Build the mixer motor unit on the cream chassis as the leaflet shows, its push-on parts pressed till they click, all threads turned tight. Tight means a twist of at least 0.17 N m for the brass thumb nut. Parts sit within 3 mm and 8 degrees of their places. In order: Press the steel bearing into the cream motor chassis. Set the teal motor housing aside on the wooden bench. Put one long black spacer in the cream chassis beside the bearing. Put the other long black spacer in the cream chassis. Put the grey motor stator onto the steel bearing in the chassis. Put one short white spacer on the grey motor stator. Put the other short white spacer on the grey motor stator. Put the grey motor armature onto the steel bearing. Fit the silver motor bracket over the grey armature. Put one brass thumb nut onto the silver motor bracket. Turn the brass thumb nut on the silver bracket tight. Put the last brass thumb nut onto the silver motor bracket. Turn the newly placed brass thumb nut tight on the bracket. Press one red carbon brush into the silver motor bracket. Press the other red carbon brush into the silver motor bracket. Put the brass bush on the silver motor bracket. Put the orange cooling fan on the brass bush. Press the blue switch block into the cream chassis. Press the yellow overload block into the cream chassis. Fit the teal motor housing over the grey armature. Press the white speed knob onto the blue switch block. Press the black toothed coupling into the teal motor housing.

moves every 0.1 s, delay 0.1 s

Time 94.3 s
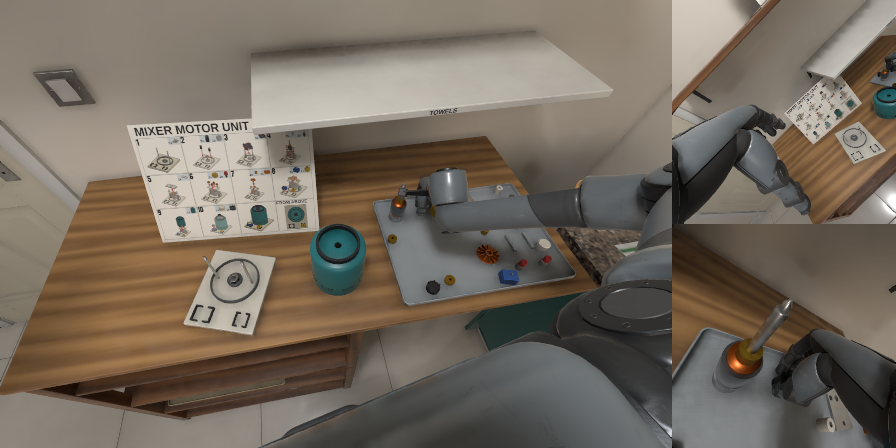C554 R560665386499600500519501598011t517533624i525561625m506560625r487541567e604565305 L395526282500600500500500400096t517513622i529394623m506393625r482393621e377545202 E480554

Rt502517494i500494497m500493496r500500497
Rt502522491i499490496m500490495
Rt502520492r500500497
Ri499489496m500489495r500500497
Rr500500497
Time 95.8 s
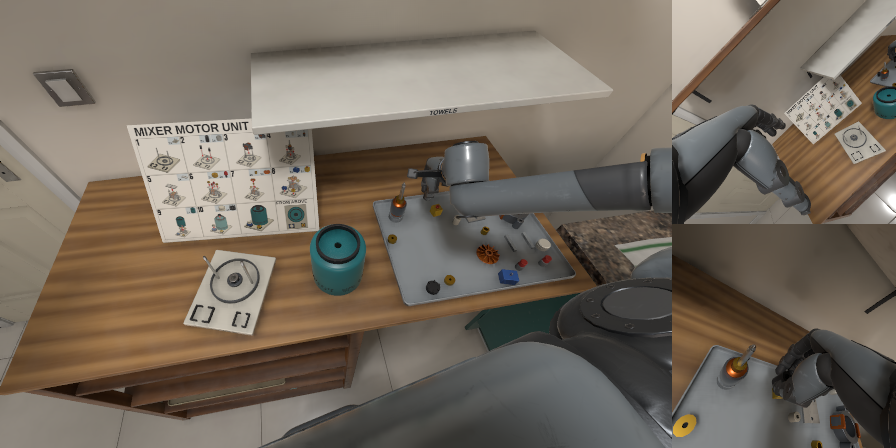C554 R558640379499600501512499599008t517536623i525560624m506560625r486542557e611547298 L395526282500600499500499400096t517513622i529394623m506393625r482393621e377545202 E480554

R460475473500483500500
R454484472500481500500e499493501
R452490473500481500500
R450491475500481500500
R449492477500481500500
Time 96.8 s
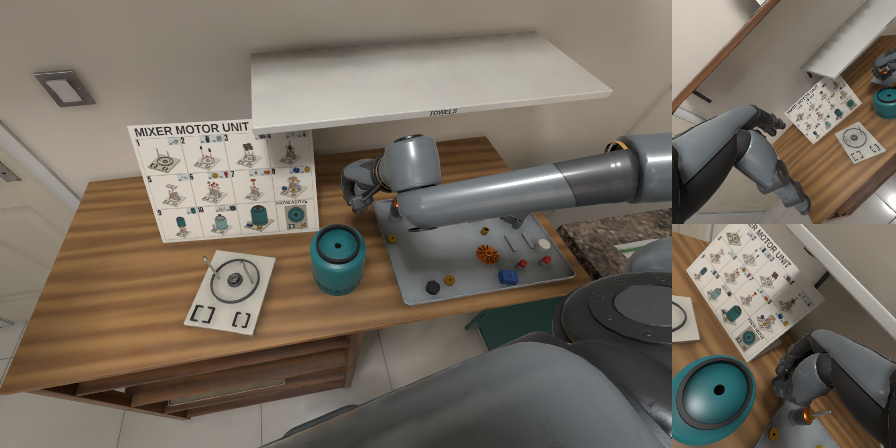C554 R508623353499600502448498585008t517536623i525560624m506560625r486542557e606548306 L395526282500600500500500400096t517513622i529394623m506393625r482393621e377545202 E480554

R446491487500482501500
R446491487500481500500
R446492487500481500500e464505526
R446493487500481501500
R446494486501481501500
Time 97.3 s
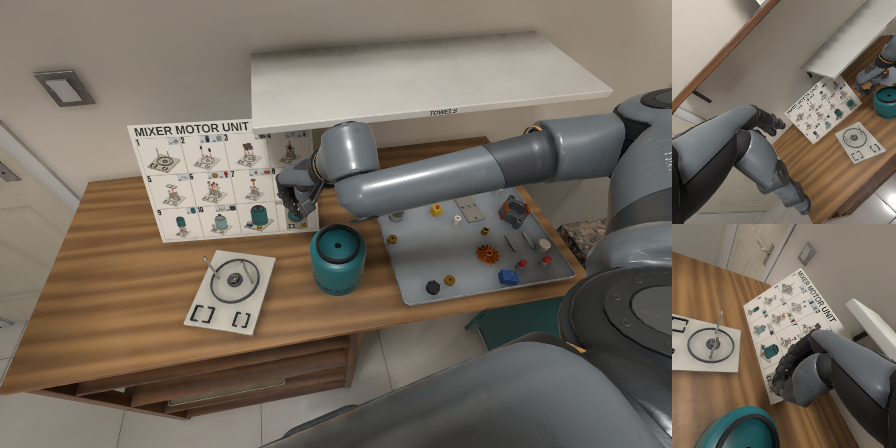C554 R479618346498600501421498561008t517536623i525560624m506560625r486542557e589554320 L396526282500600500500500400096t517513622i529394623m506393625r482393621e377545202 E480554

R446496487501481501500
R445497487500481501500
R445500487500482501500e451500514
R448508486500483501500e451501510
R451517486500484501500
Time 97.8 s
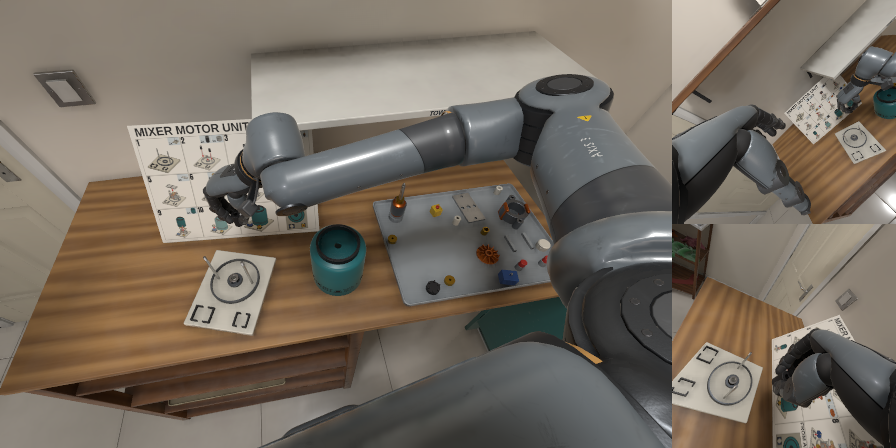C554 R450616338497600501405497530008t517536623i525560624m506560625r486542557e564556330 L395526282500600499500499400096t517513622i529394623m506393625r482393621e377545202 E480554

R460528488500487501500
R470535490500491501500
R483532493
R493523497501499502500
R499513499
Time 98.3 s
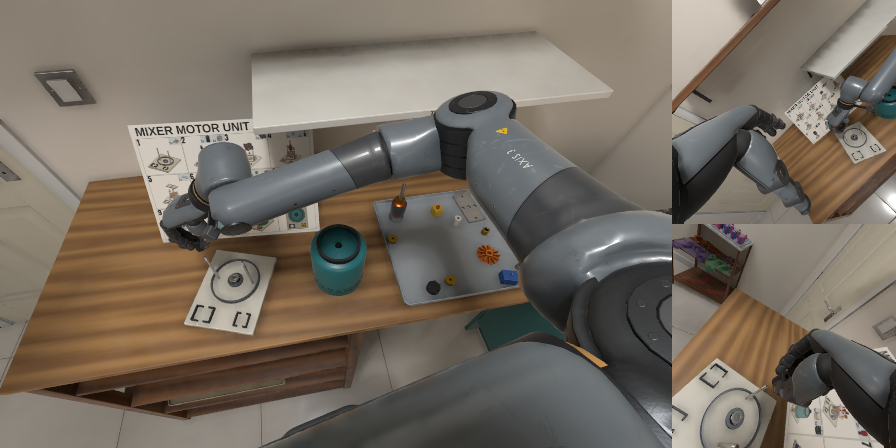C554 R430630331497600500401497510008t517536623i525560624m506560625r486542557e545563330 L396526282500600499500499400096t517513622i529394623m506393625r482393621e377545202 E480554

hold
R501500500500500500500
hold
hold
hold
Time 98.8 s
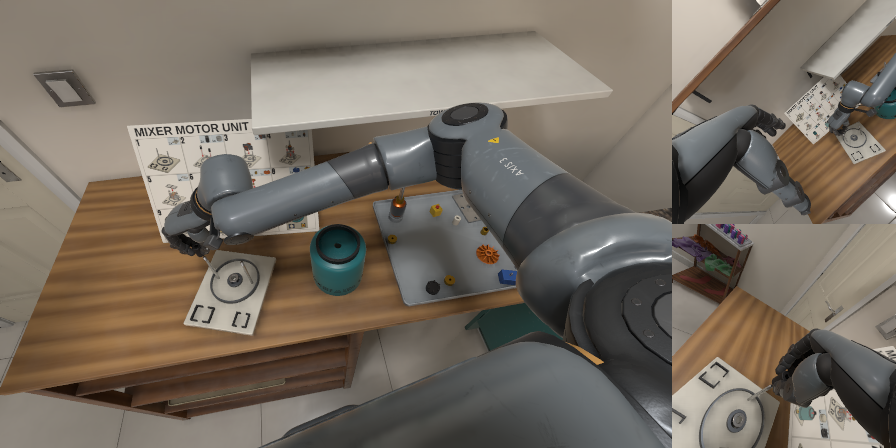C554 R430633331495600501401495509008t517536623i525560624m506560625r486542557e544565329 L395526282500600500500500400096t517513622i529394623m506393625r482393621e377545202 E480554

R501500500
hold
R501501500
R502504499499500500500
R503507499
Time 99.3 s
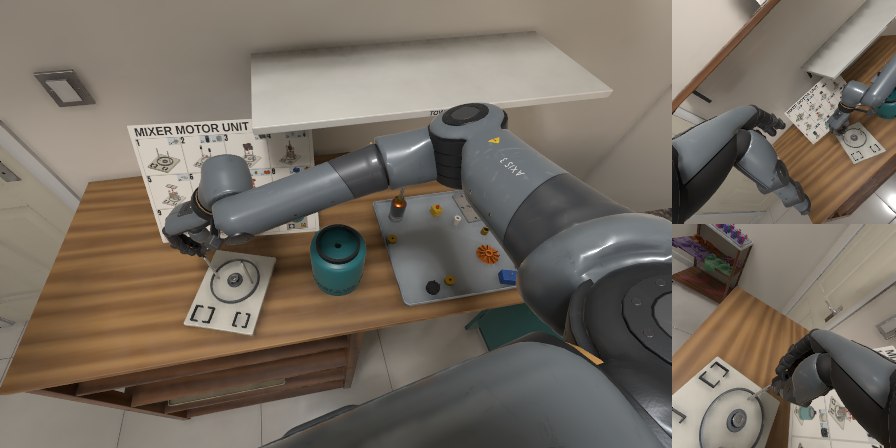C554 R430633331495600501401495509008t517536623i525560624m506560625r486542557e544565329 L395526282500600500500500400096t517513622i529394623m506393625r482393621e377545202 E480554

R502508499499501500500
R501507500
R500506500
R500505500
R500503499
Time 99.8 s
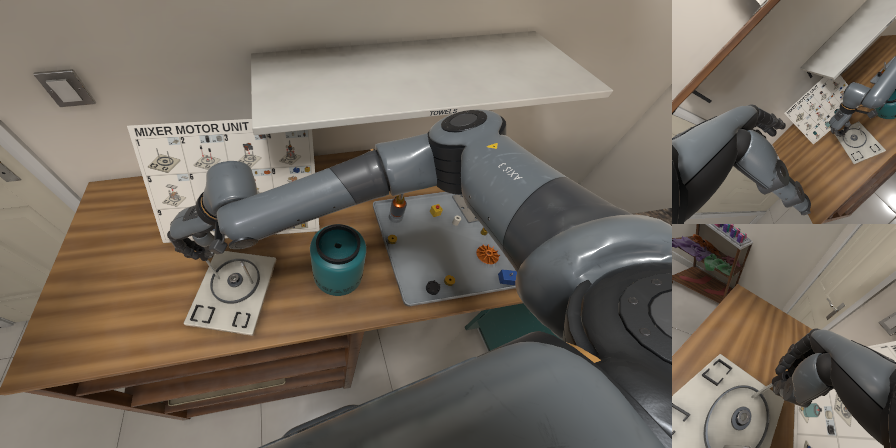C554 R431637331495600499401495510008t517536623i525560624m506560625r486542557e545568329 L395526282500600500500500400096t517513622i529394623m506393625r482393621e377545202 E480554

hold
hold
hold
R501508500
R501517500t501518494m500488494
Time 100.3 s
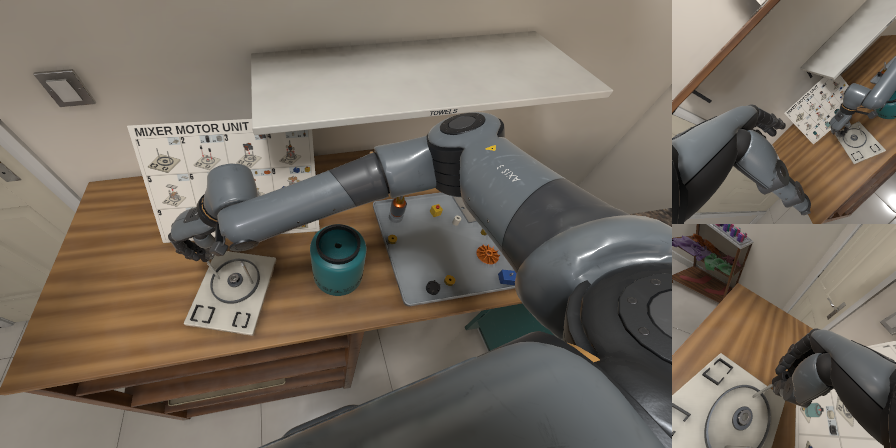C554 R431638331495600499401495510008t517536623i525560624m506560625r486542557e544568329 L395526282500600499500499400096t517513622i529394623m506393625r482393621e377545202 E480554

R500525500e495511496
R501530500
R501532500
R501532500
R501528500
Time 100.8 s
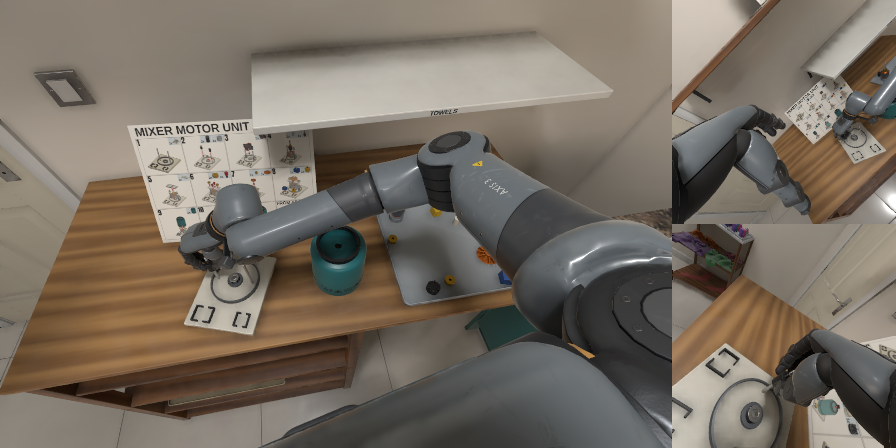C554 R431651331495600499401496510008t517535623i525560624m506560624r486542557e542575326 L396526282500600500500500400096t517513622i529394623m506393625r482393621e377545202 E480554

R501523500
R501516500
R501510500
R501505500
hold
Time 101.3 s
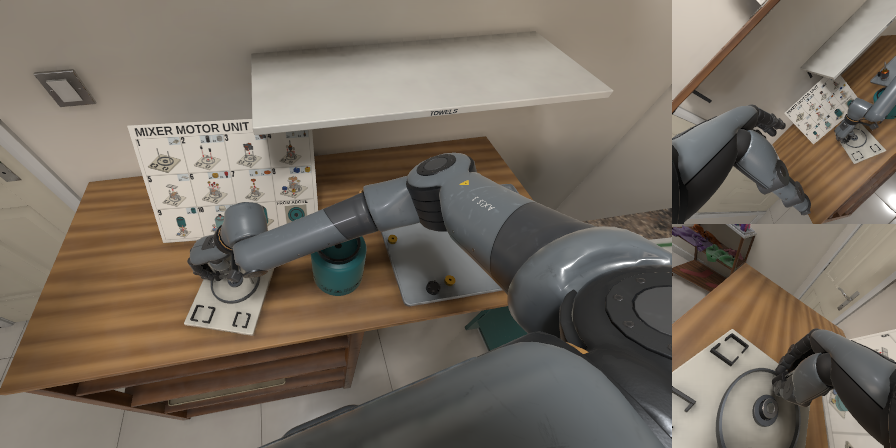C554 R430661331495600499401496510008t517535623i525560624m506559624r486542557e540581323 L396526282500600500500500400096t517513622i529394623m506393625r482393621e377545202 E480554

hold
Rt501510497i500495499m500494498
R501501500t500499500i500499500m500499500
Ri500501500m500501500
Rt500499500i500501500m500502500
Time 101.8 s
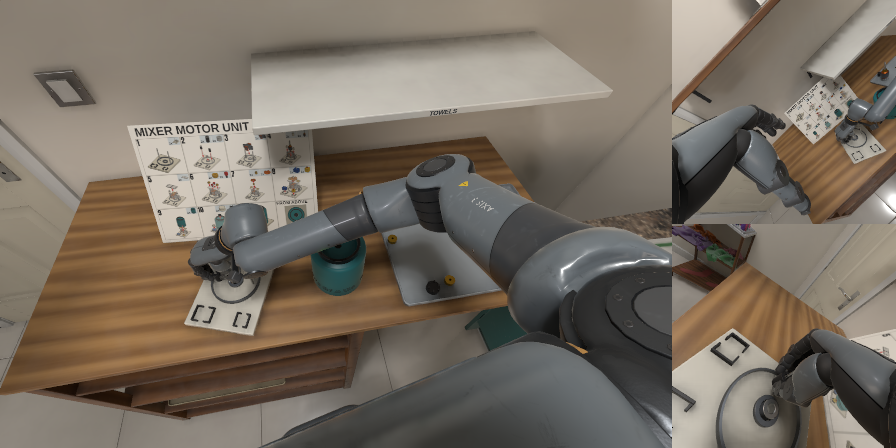C554 R430662331496600499401496510010t517533624i525561624m506560625r486542557e540581323 L395526282500600500500500400096t517513622i529394623m506393625r482393621e377545202 E480554

Rt500499500i500502500m500503500
Rt500498500i500503500m500503500
Rt500494500i501506500m500505500r500499504
Rm500506500r500498506
Rt500497500i500502500r500498508
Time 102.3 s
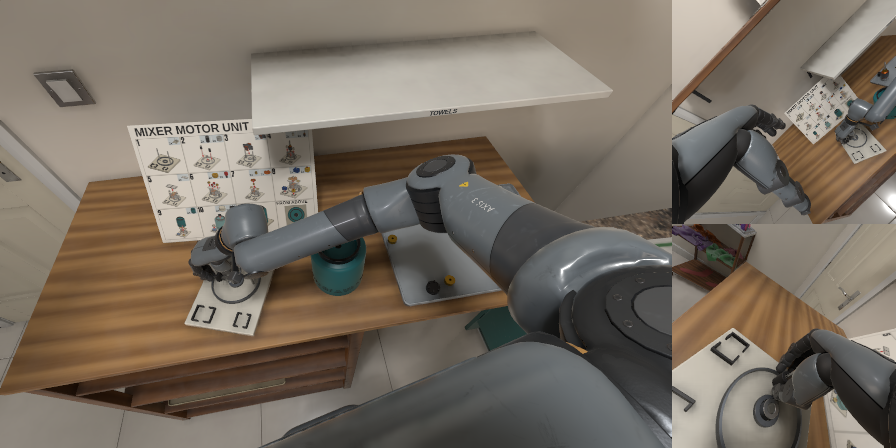C554 R431662331496600499401496510021t517528624i525567624m506566624r487541560e540581323 L395526282500600500500500400096t517513622i529394623m506393625r482393621e377545202 E480554

Rm500502500
Rt500499500m500499500r500500504
hold
hold
R500490500r500500501
R500479500
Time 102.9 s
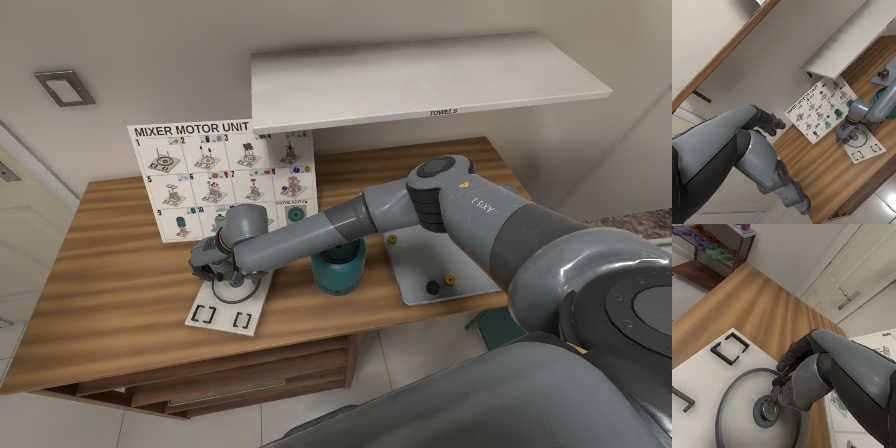C554 R431662331495600499401495510022t517527624i525566624m506567624r487540566e540581323 L395526282500600500500500400096t517513622i529394623m506393625r482393621e377545202 E480554

R500466500
R501456500e507471513
R502450499e508467513
R505448500500500499500e510468511
R517452501500503499500
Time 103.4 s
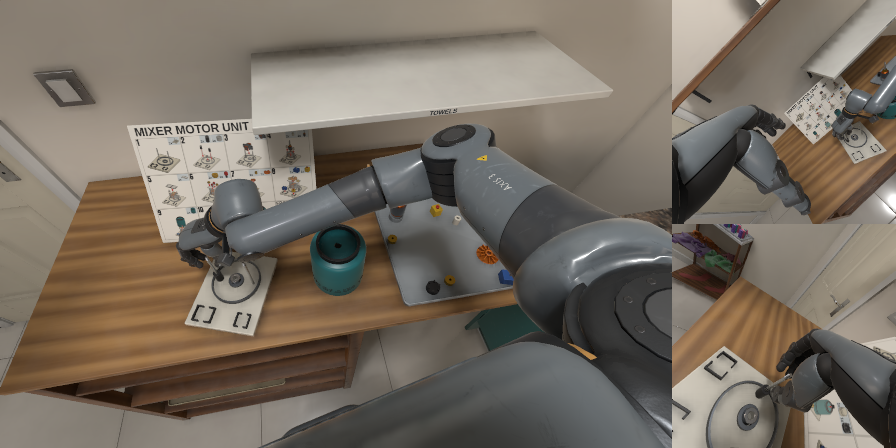C554 R431643331495600500401495511023t517527624i525566624m506566624r487540567e544570328 L395526282500600500500500400096t517513622i529394623m506393625r482393621e377545202 E480554

R531459504500508499500
R541470510499512499500
R547479515499515499500
R550488519500517499500
R550493521500518499500
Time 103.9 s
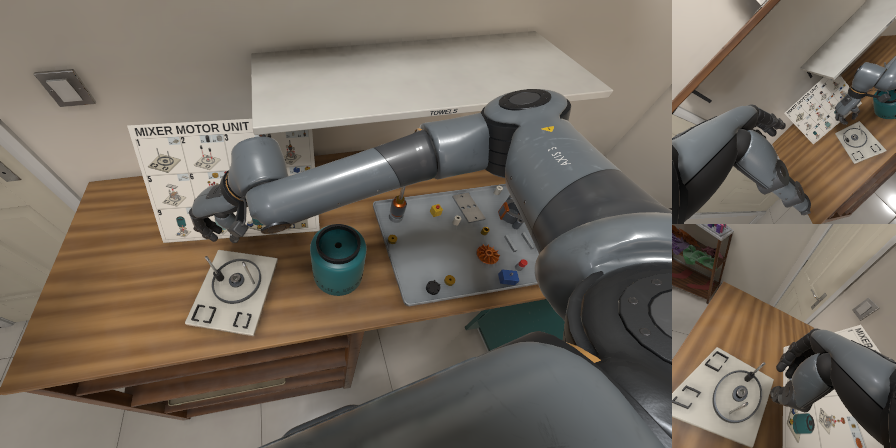C554 R448623335496600500404496527023t517527624i525566624m506566624r487540567e562561330 L395526282500600500500500400096t517513622i529394623m506393625r482393621e377545202 E480554

R550497521499517499500e542492487
R550499520500515499500e540489485
R551501517500512499500e539489482
R552502515500509500500e538487479
R553504513499506500500
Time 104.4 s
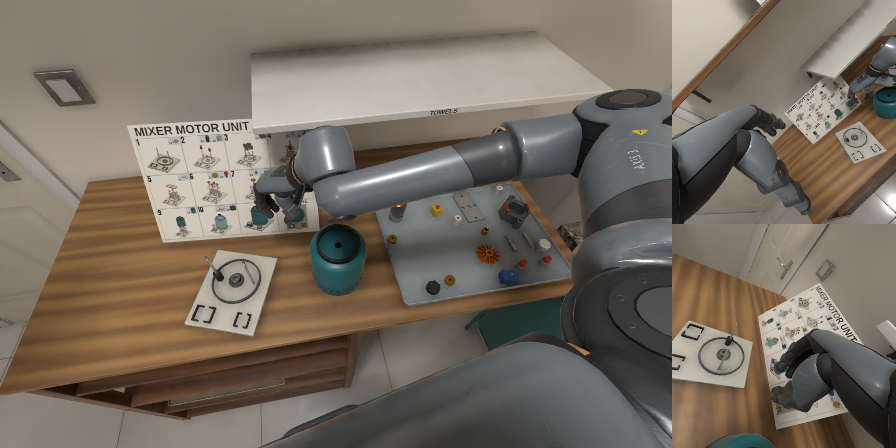C554 R475621346497600501415497553023t517527624i525566624m506566624r487540567e586556322 L395526282500600500500500400096t517513622i529394623m506393625r482393621e377545202 E480554

R554505511499503499500
R553506509
R553507508
R553508509
R552509511
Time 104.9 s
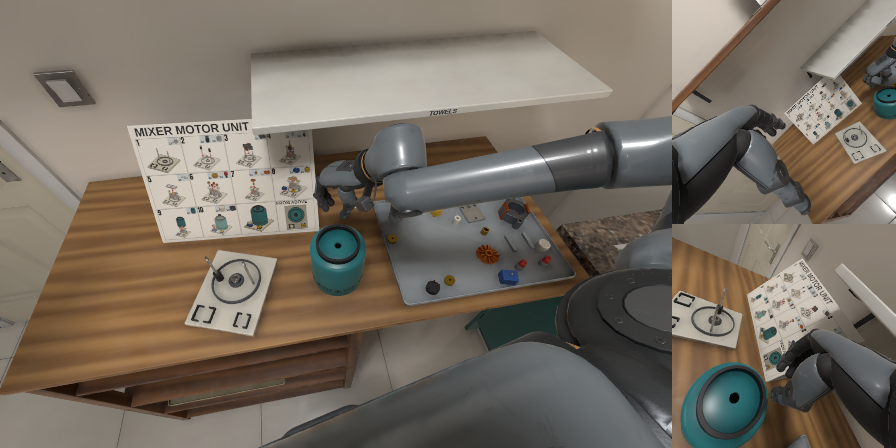C554 R503624352498600501418498558023t517527624i525566624m506566624r487540567e604547308 L395526282500600500500500400096t517513622i529394623m506393625r482393621e377545202 E480554

R552509514500501499500
R552509516500503499500
R550509519499504500500
R549509521499505500500
R547509524500507499500
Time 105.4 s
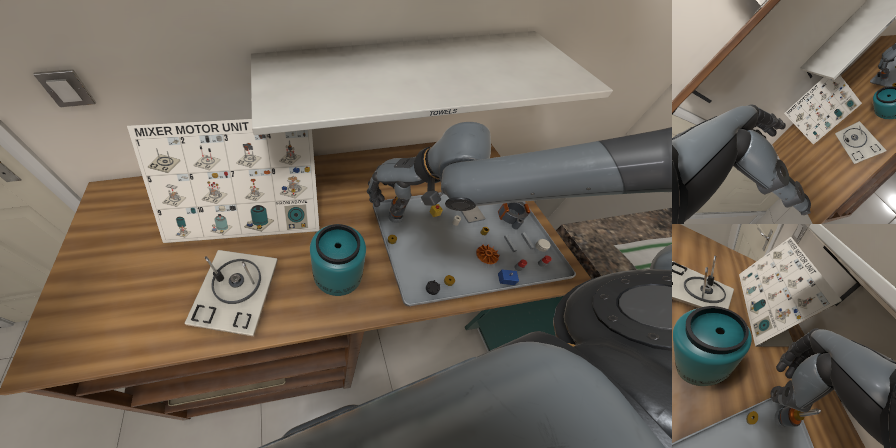C554 R531629360498600500420498560023t517527624i525566624m506566624r487540567e612538296 L395526282500600500500500400096t517513622i529394623m506393625r482393621e377545202 E480554

R546510527500509499500
R542514531500510499500
R535518535500509499500
R521526538499508499500e488516523
R507531539500507499500
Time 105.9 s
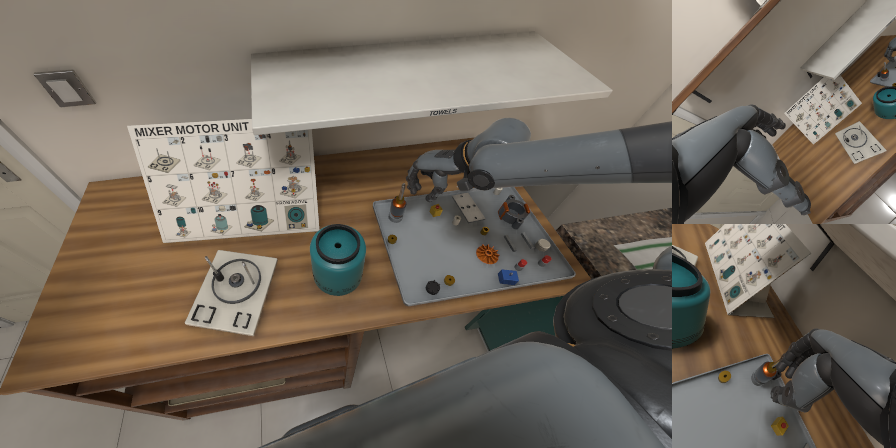C554 R554636376499600500430499572023t517527624i525566624m506566624r487540567e612538296 L395526282500600500500500400096t517513622i529394623m506393625r482393621e377545203 E480554

R492533536500505499500
R483532529500503499500
R482523520
R486515512
R492507505
